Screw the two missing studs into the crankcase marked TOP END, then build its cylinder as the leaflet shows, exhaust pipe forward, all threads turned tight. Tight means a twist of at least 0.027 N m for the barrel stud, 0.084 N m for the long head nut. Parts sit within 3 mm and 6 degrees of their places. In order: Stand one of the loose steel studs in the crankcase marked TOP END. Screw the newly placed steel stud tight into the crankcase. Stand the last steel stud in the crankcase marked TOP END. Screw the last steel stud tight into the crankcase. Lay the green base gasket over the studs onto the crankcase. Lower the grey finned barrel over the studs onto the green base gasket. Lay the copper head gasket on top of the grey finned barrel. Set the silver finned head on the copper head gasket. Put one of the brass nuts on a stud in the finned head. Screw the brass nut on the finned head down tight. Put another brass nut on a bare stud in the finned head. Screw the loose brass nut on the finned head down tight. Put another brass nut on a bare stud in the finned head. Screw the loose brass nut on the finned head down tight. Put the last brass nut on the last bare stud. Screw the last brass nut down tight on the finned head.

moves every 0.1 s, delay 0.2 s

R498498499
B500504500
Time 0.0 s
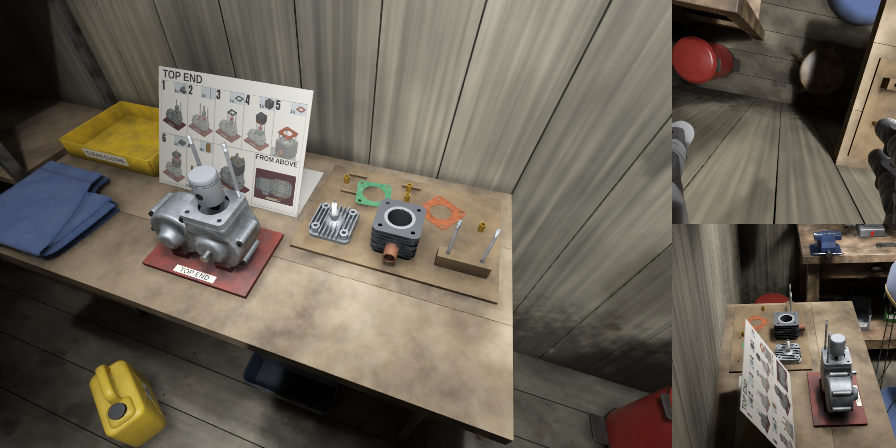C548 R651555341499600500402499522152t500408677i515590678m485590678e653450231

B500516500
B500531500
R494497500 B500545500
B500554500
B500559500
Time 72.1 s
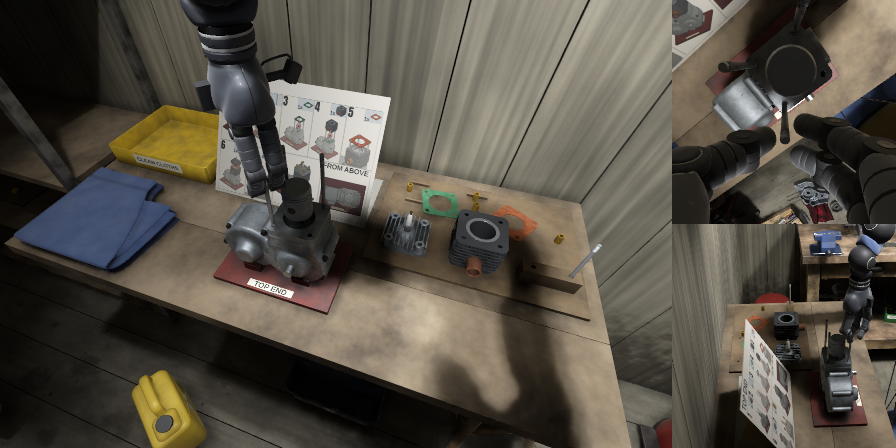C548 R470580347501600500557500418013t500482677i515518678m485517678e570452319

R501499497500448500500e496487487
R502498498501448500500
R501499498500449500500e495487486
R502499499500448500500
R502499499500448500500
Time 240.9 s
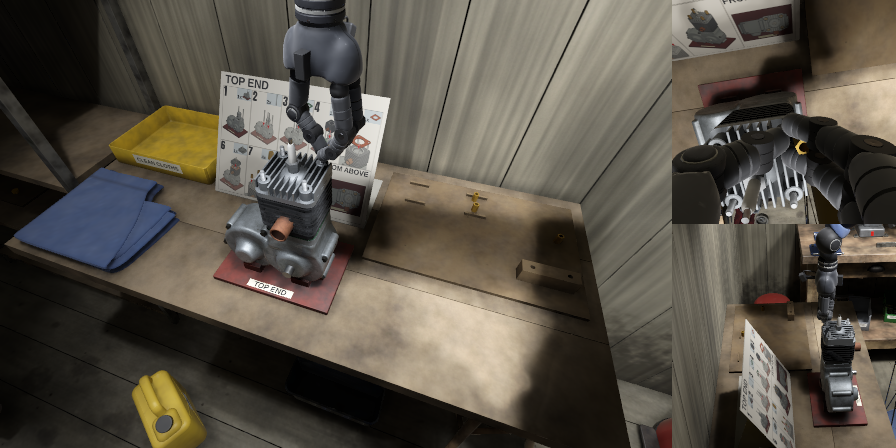C548 R495574361500600500580500440000t500494675i515507677m485509677e591453315

R500500497500550500500
R499500497499550500500e506513510
R499500496499551500500
R499500496500547499500t500502500i500499500m500498500
R499500497500535499500t500501500i500499500m500499500
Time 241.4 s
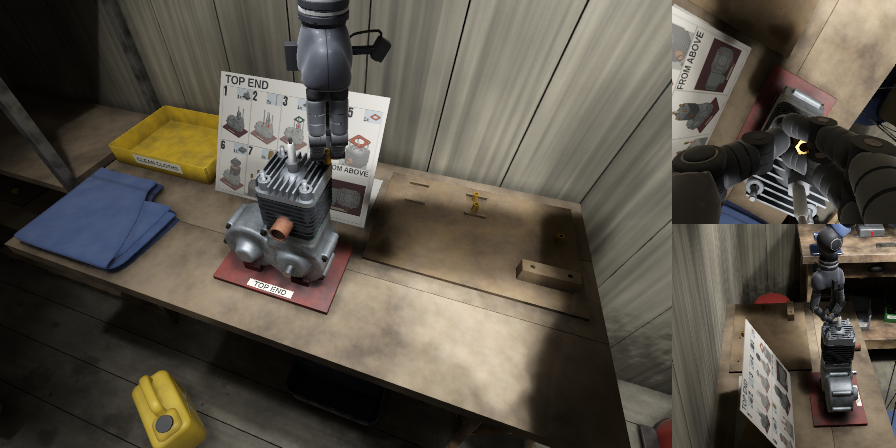C548 R495574359500600500501500400000t500494675i515507677m485509677e595459319

R498500499500515500500t500499500i500501500m500501500
R499500500500488500500t500497500i500503500m500502500e498497498
R499500501500466499500t500496500i500504500m500504500
R498499502500454499500t500491500i500508500m500507500
R498500502500450500500t500489500i500512500m500511500e494489492
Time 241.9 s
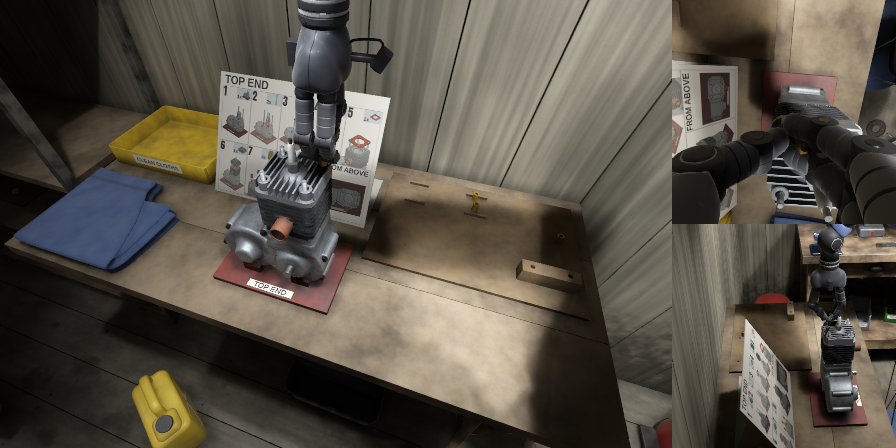C548 R495574359500600500476500403000t500492676i515509677m485511678e597462321

R498499502500450500500t500490501i500513501m500511500
R497498502501450500500i500511501m500510500
R496498502501450500500t500503501i500499501m500497500e492489492
R496499501500449500500i500497500m500496500e491488491
R496499500500450500500t500505500i500496500m500496500e491489491
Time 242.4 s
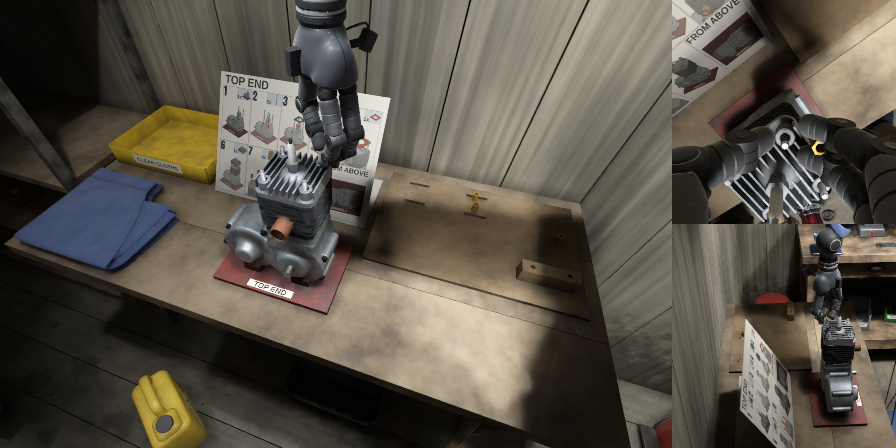C548 R495575360501600500561500420020t500480676i515523678m485524678e593456317

R495499500501450500500t500506500i500495500m500495500e491489492
R495498500501451500500t500505500m500495500e491489492
R497498499500463500500t500505500i500496500e493492494
R498499499500478500500t500504500i500495500m500495500
R499499499500504500500i500496500m500495500
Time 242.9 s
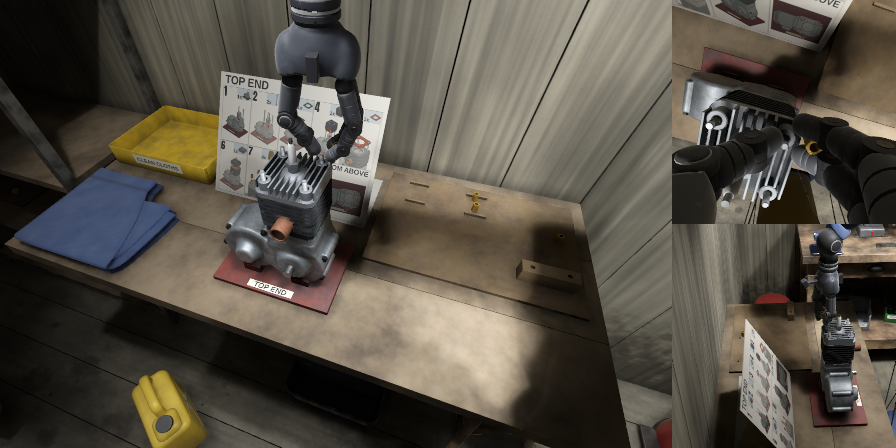C548 R493575361501600500600499497005t500488677i515516678m485517678e587449312

R500500499500528500500i500496500m500495500
R502500499500544500500t500500499i500496500m500495500e511513510
R503499499500550500500i500496501m500494500
R502499498500552500500t500502499i500501500m500499499
R501499497500551500500t500506498i500499499m500497498e510513510
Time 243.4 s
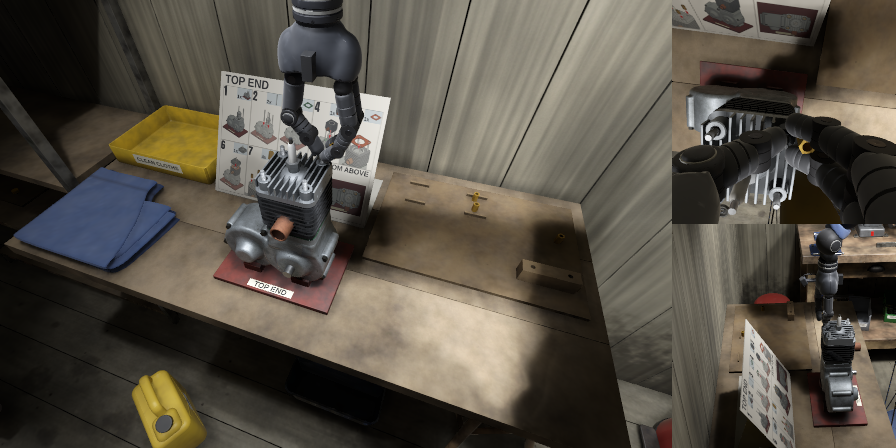C548 R494574361501600500593500464000t500491677i515510678m485512679e589451313

R500500497500551500500i500499498
R500500496500551500500i500498499m500496499
R500500496499550500500m500497499e507513510
R500500496499550500500e505511508
R499500496500550499500e505512509
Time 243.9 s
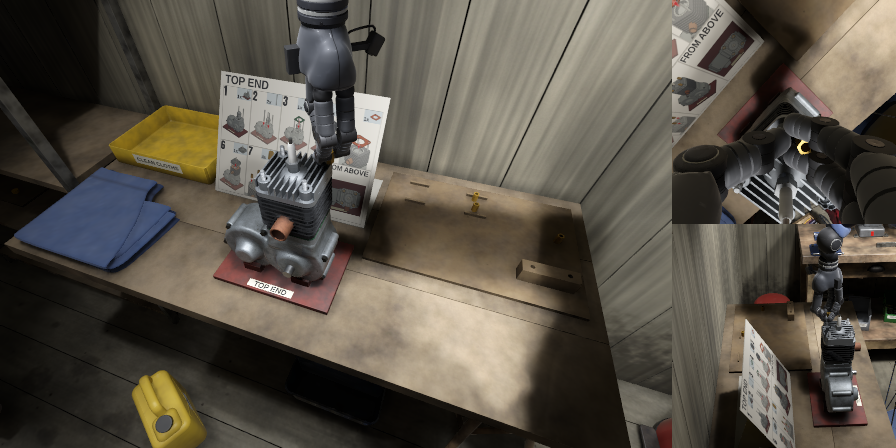C548 R495574360500600501528500404000t500495675i515509677m485510678e594458318

R498500496500541499500t500501500i500499500m500499500e504512508
R498500498500528500500t500499500i500501500m500501500e503508506
R498500499500515500500t500498500i500502500m500502500
Rt500496500i500504500m500503500
Rt500495500i500505500m500504500
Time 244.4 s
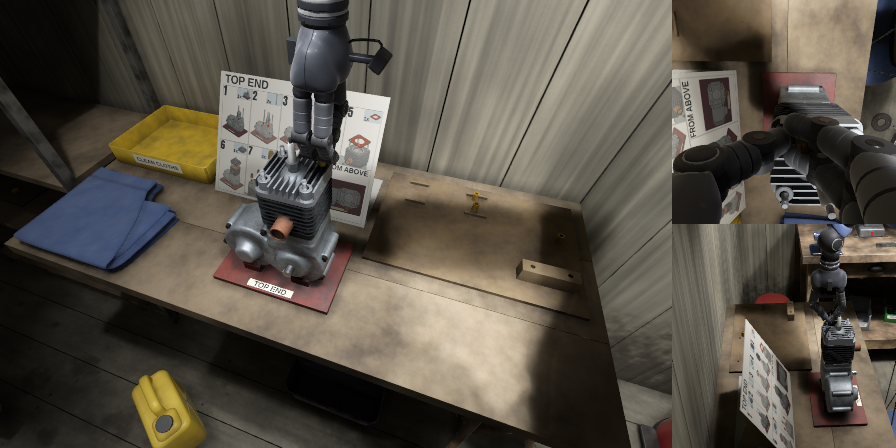C548 R495574358500600501460501408000t500494675i515509677m485511678e597462321

Rt500486501i500511500m500510500
Ri500512501m500511500
Ri500512501m500510500
R499499499500488500500i500509501m500507500
R499499501500472500500m500503500
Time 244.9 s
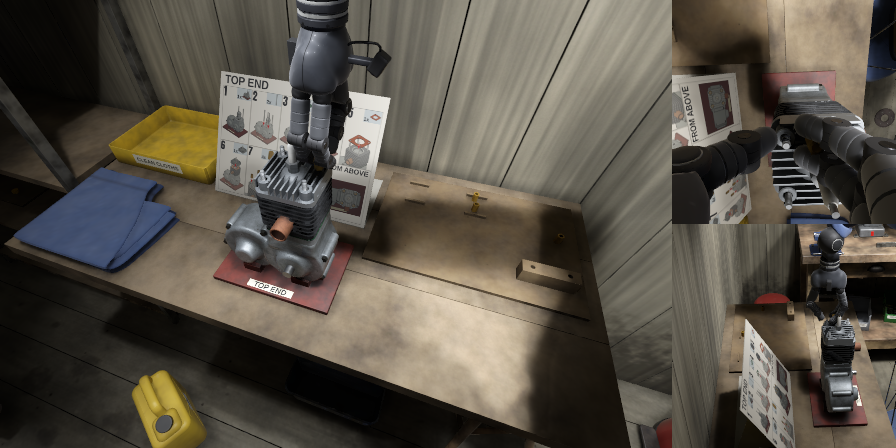C548 R495575358501600500458501409017t500481676i515520678m485522678e597463322

R499499502500459500500e496492494
R498499502500453500500i500501500m500498500
R498498502501451500500i500499500m500497500
R497498502501449500500m500496500e492488492
R497499502500450500500t500503500i500499500
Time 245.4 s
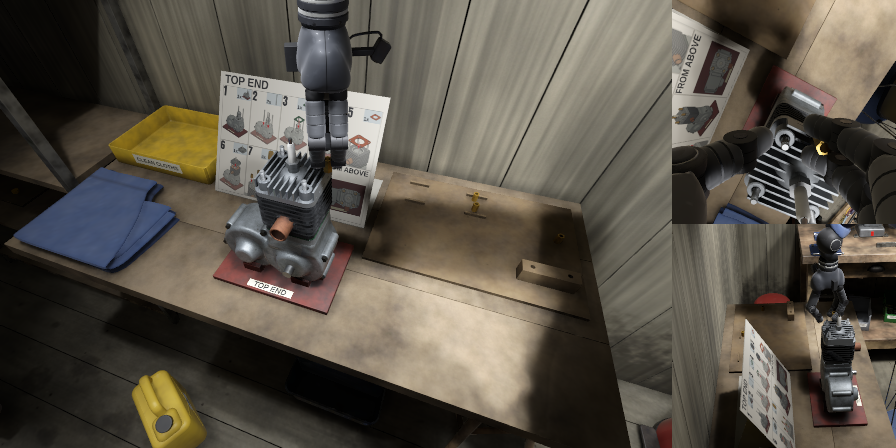C548 R495575359500600500517500402024t500479676i515526678m485527678e595459320

R496499501500450500500t500504500i500496500m500494500
R496499501501449500500t500504500i500496500e491489491
R496498500501450500500t500504500i500496500m500494499e489487489
R495499499500450500500t500504500i500496500m500494499e489488491
R495499499500455500500t500504500i500496500m500494499
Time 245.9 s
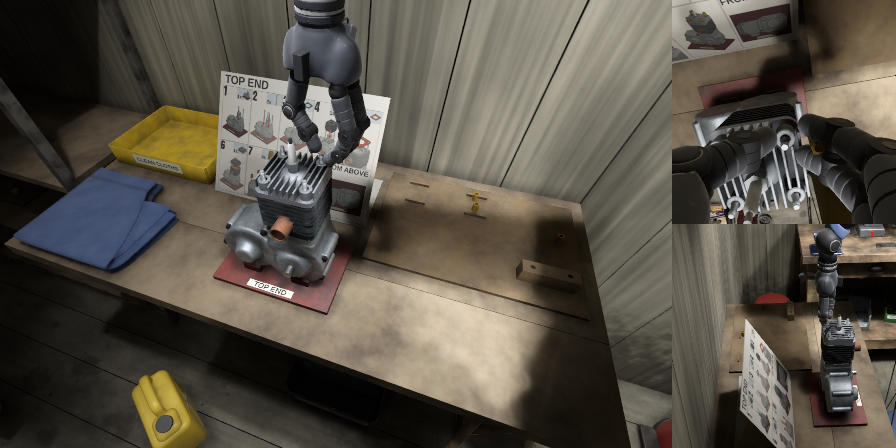C548 R494575361501600500588500453015t500483676i515521678m485522679e590453315

R497499500500467500500t500504500i500496500m500495500
R499499499501488500500t500504500i500496500m500495500
R500499499500514500500t500504500i500496500m500495500
R501499499500535500500t500504501i500496501m500495500
R502499499500547500500i500496501m500495500e511513510
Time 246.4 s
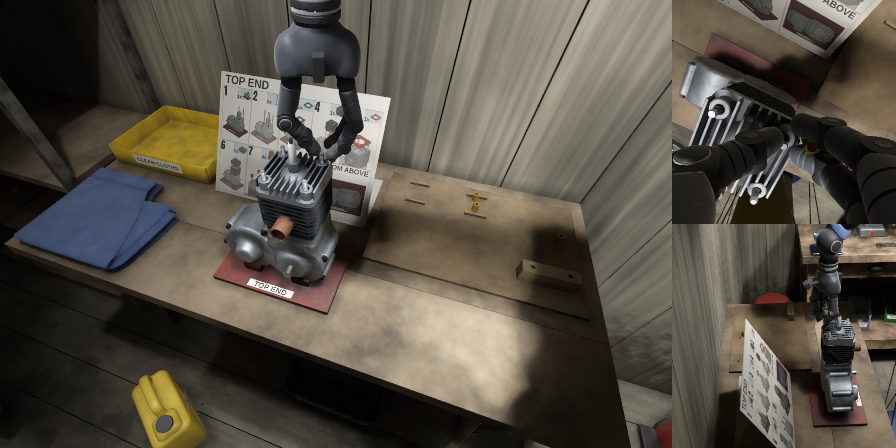C548 R493575361501600500600499504003t500489676i515514677m485515678e587448311

R502499498500552500500t500499500i500496501m500495500
R502500498500551500500i500495500m500494500e510513510
R501500497500551500500t500507497i500497498m500496498
R500500497500551500500
R500500497500551500500i500499498m500496497e507513510
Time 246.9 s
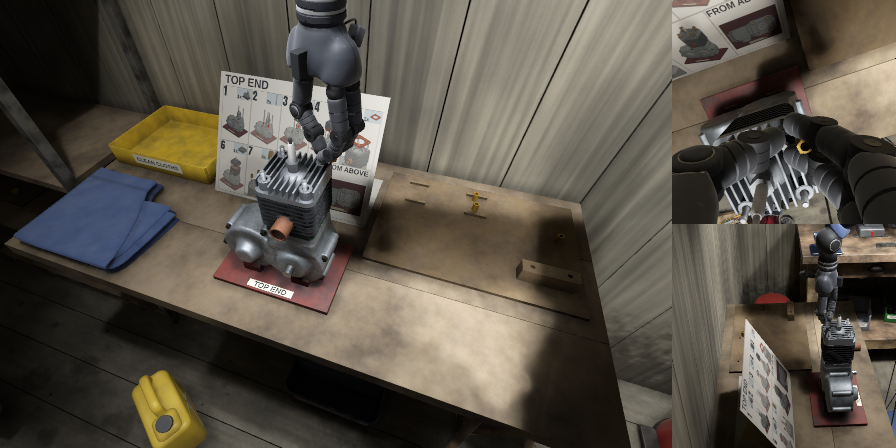C548 R495575360500600500569500427000t500490677i515508678m485511679e592454316

R500500497499550500500i500498499
R499500496499550500500i500498500
R499500496500547499500t500502499i500499499m500498499e504512508
R498500497500536499500t500501500i500500499m500500501e501507505
R498500498500518499500t500499500i500501500m500501500
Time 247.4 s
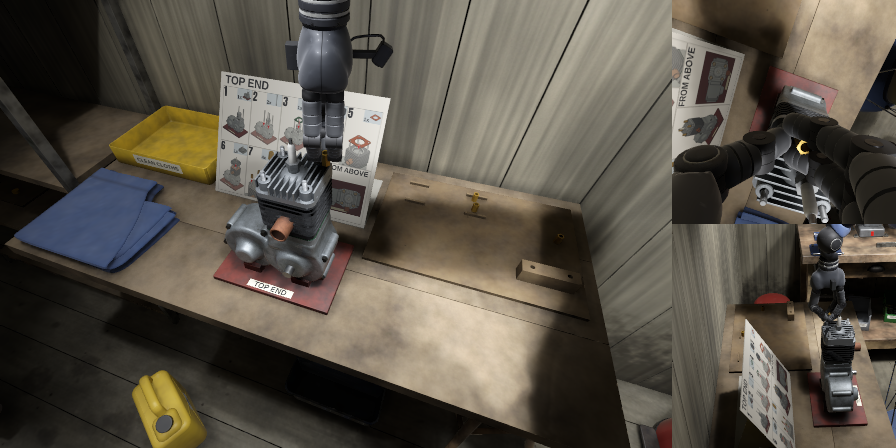C548 R495575359500600500486500401000t500495676i515508677m485510678e596461321

R498500500500491500500t500497500i500503500m500503500
R498500501500468500500t500496500i500504500m500504500
R498500502500455500500t500492500i500506500m500506500e495491494
R498499502500451499500t500485501i500512501m500510500
R498499502500450500500i500513501m500510500
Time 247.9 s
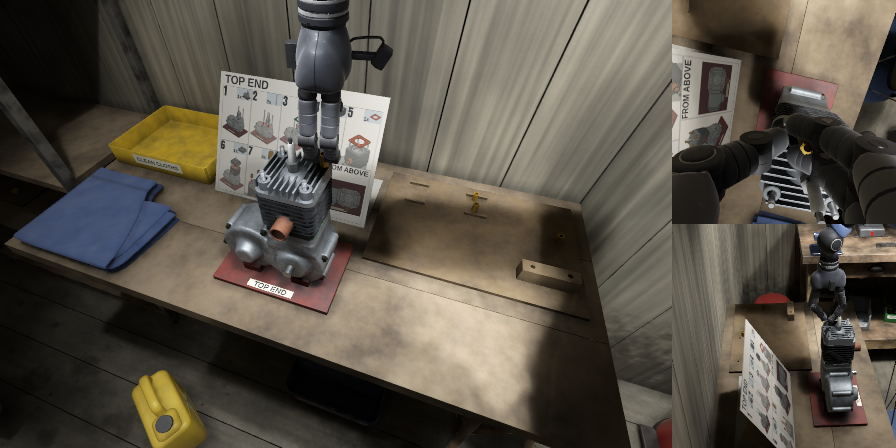C548 R495575359500600500491500400000t500492676i515511677m485514678e596462321

R497499502501449500500t500492501i500512501m500509500e494489492
R497499502501449500500t500504500i500498501m500497500
R496498500501450500500t500505500i500497500m500495500
R496498500500450500500t500505500e491489492
R496499500500449500500t500505500i500495500m500494500e489487490
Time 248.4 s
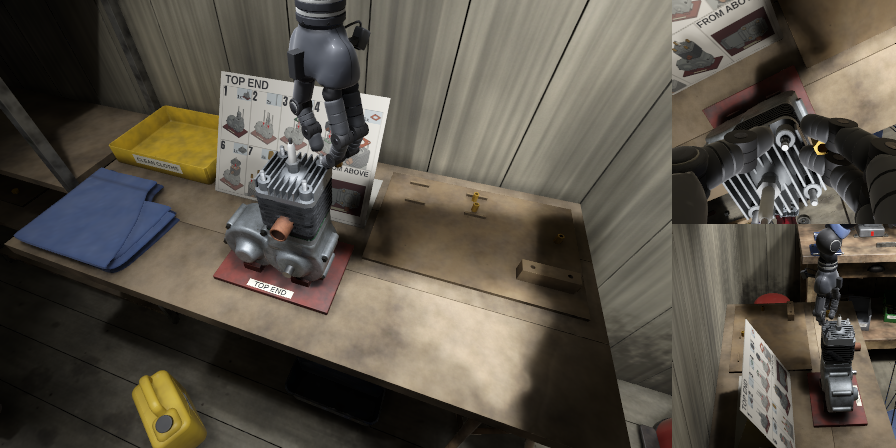C548 R495575361501600500573500431019t500481677i515522678m485524678e592455317

R495499500500451500500m500494499
R496499499501461500500t500505500i500496500
R497498499501475500500t500505500i500495500m500494500
R500499499500501500500t500505500i500495500m500495500
R501499499500526500500m500495500
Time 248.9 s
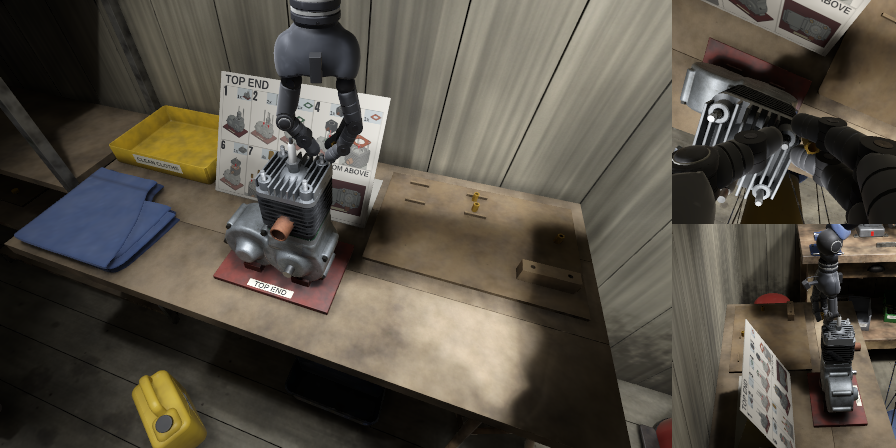C548 R493575361501600500600499504005t500488676i515515678m485516678e587449312

R502500499500542500500t500500501i500496500m500494499e509511509
R502500499500548500500t500499500i500496500m500494500
R502500498499551500500t500501499i500501500m500499499
R501499497500551500500t500507497i500499499m500497498e510514510
R500500497500550500500
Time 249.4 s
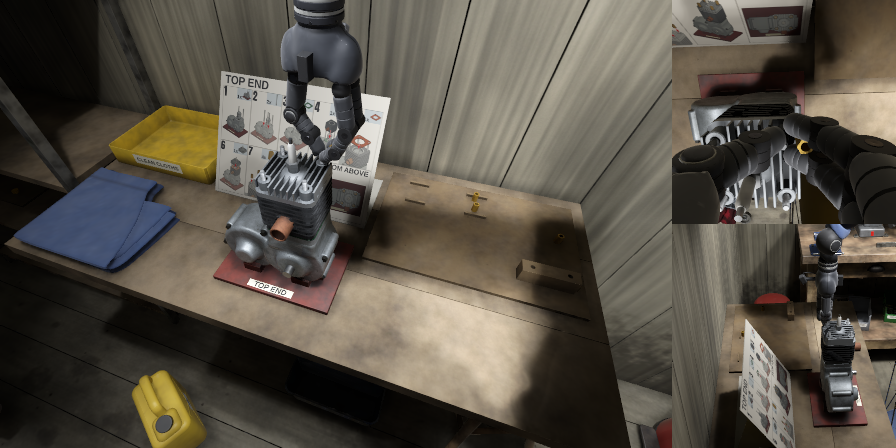C548 R494575361500600500587500450000t500490677i515508678m485511679e590452314

R500499496500550500500i500498499m500495498e507512509
R500500496499551500500t500503499i500498500e507512509
R500500496499550500500t500503499m500496499
R499500496500550500500
R498500497500542499500t500501500i500499500m500499500
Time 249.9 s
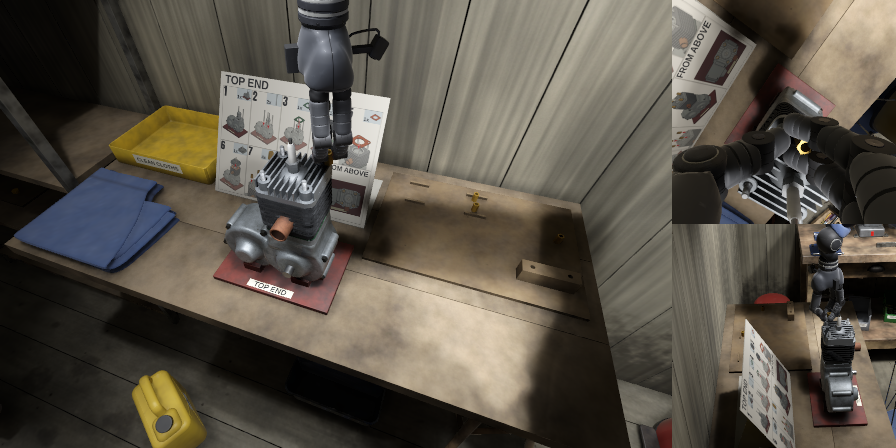C548 R495575359500600500513500401000t500494676i515508677m485510677e595458319

R498500498500531499500t500499500i500500499m500501500e501507506
R498500498500518500500t500498500i500502500m500502500
Rt500497500i500504500m500503500
Rt500496500i500505500m500504500
Rt500487500i500510500m500510500
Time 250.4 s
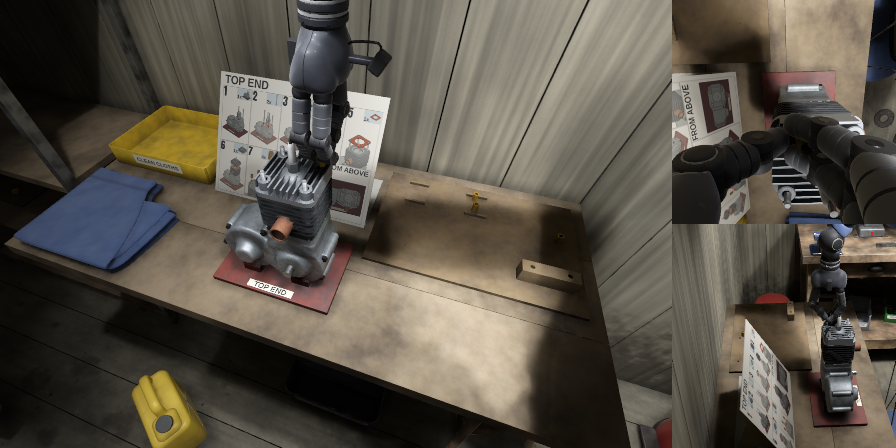C548 R495575358500600501458501409000t500493676i515509677m485511678e597463322

Rt500487501i500512501m500511500
Rt500490501i500512501m500511500
Ri500509501m500508500
Rt500499500i500506500
R499499500500495499500m500502500
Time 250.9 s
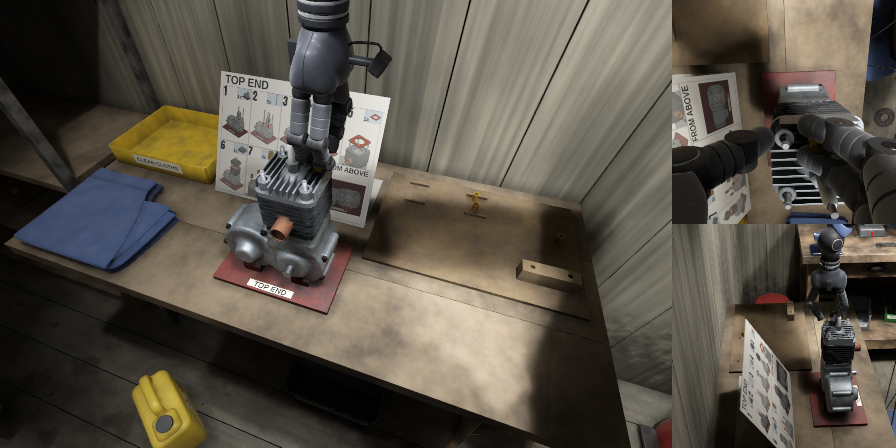C548 R495575358500600501458501409021t500479676i515522678m485524678e597463322

R499499501500480499500i500501500m500499500
R498499501500465500500i500499500m500498500e496493495
R498499501500455500500i500498500m500497500
R498499502500451500500i500498500m500496500
R497499502500450500500i500498500m500496500e494489493
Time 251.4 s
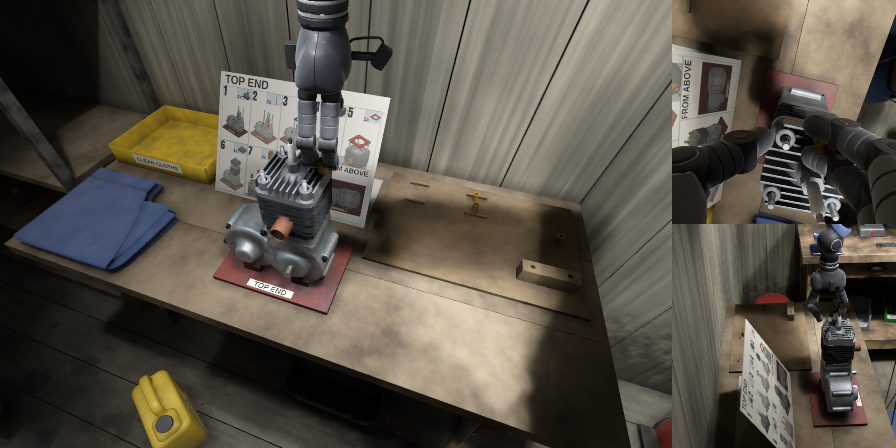C548 R495575359501600500491500400024t500479676i515525678m485527678e596461321

R497499502500450500500i500498501m500496500
R497498502501450500500t500504501i500496501m500494500
R496499501501450500500t500504500i500496500e492489491
R496499500500450500500t500505500i500495500m500494500e491488490
R496498500500449500500t500506500i500494500m500494500e490488491
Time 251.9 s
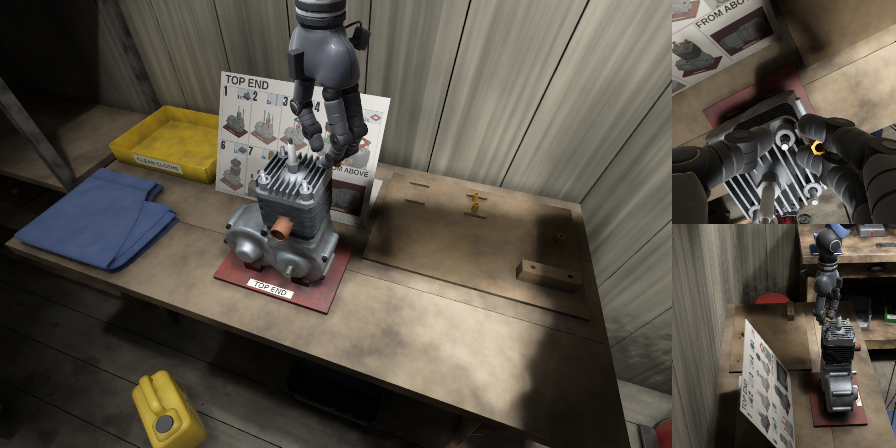C548 R495575361501600500572500431018t500481677i515521678m485522678e592456317

R495498500500450500500m500494500e491489492
R496499499501461500500t500505500i500495500m500494500e493492493
R497499499501475500500t500506500i500495500m500494500e496496496
R499499499500498500500i500495500m500493499
R500499499500519500500i500495500m500493499
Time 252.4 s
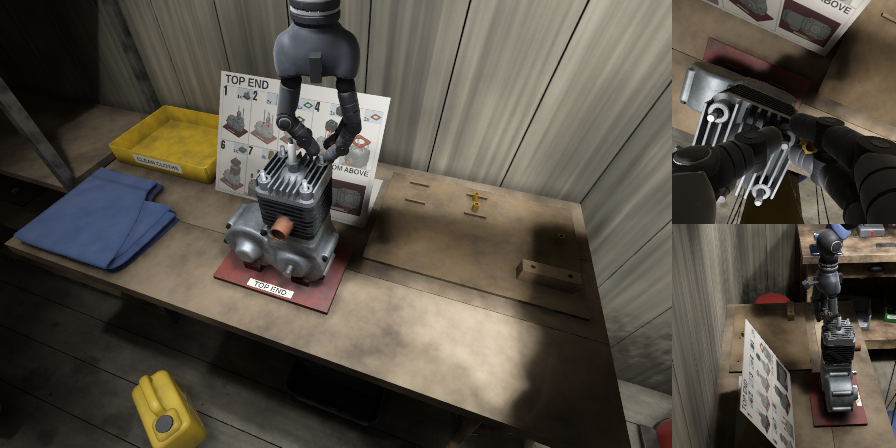C548 R493575361501600500600499504003t500488677i515513678m485514679e587449312

R501500499500534500500t500504498i500497499m500495498
R502499499500540500500t500505497e509511508
R501500499500534500500t500507497i500498499m500495498
R500500499500523500500m500495498
R499500499500511500500i500497499
